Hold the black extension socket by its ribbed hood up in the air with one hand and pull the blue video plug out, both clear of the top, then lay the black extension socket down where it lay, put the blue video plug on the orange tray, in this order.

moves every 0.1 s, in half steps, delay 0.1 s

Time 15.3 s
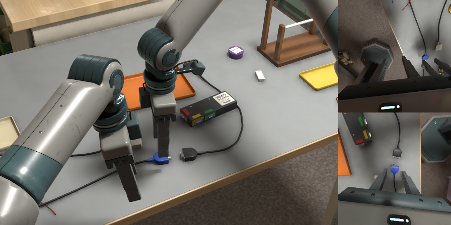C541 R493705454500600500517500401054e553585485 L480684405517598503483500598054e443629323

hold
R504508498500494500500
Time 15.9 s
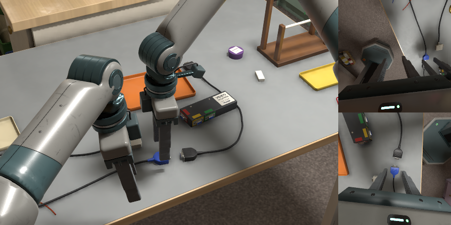C541 R494708454500600500522500402054e552587486 L480684405517598503483500598054e443628323

R503542497503494501500
R501530497
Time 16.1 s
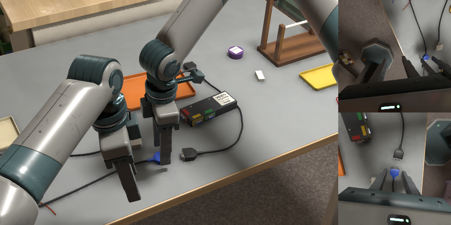C541 R494712454500600500524500403054e550589486 L480684405517598503483500598054e443628323

R501520497
R502510499500500500500
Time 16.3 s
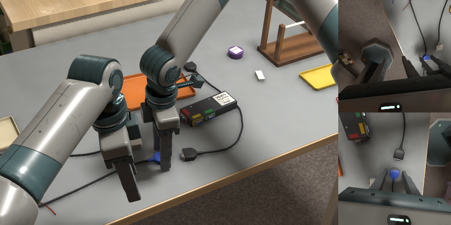C541 R494715454500600501525501403054e549590486 L480684405517598503483500598054e443628323

hold
hold
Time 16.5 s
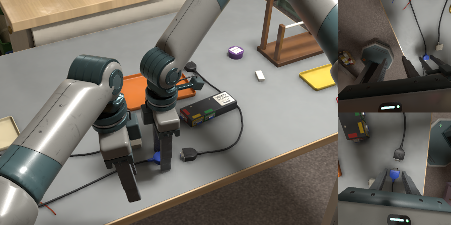C541 R494716454500600501526501403054e548591486 L480684405517598503483500598054e443628323

R501498497500500500460
R501498497500500500460
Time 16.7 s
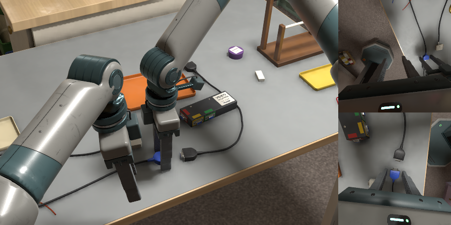C541 R494716454500600500525500403054e548591486 L480684405517598503483500598054e443628323

R501498497500500500460
R501498497500500500490
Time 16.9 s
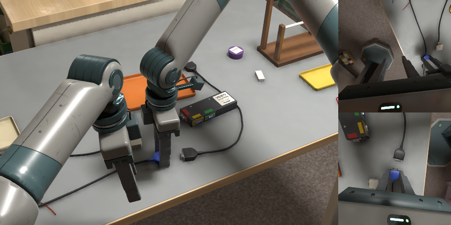C541 R494716454500600500525500403033e548591486 L480684405517598503483500598054e443628323

R501498497500500500490
R501498497500500500490
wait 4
R498478496500498504500
R495454498499494509500
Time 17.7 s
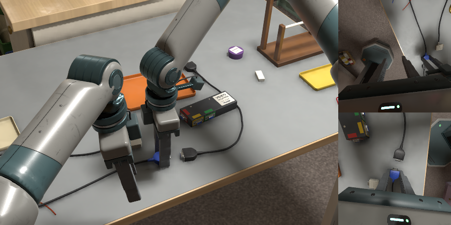C541 R494716454500600500525500403033e548591486 L480684405517598503483500598054e443628323

R490414497496486517500
R486382497494480522500
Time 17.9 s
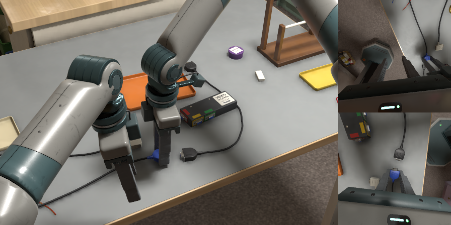C541 R493712454498600500527500404033e550590486 L480684405517598503483500598054e443628323

R481356497491476525500
R479344496490474528500
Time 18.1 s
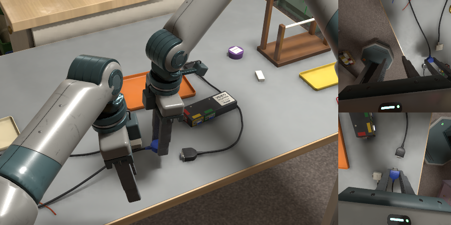C541 R492703454492600498532500405033e557587488 L480684405517598503483500598054e443628323

R478338498488472529500e619490522
R476336499486472529500e613504523
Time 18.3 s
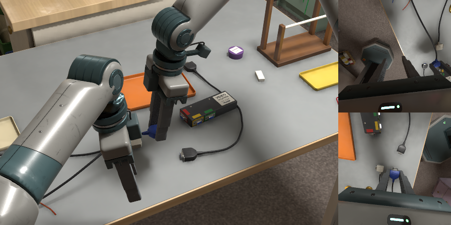C541 R490691454484599494539500408033e566584489 L480684405517598503483500598054e443628323

R473336509484470530500e602518523
R471340525484468528500e587528523
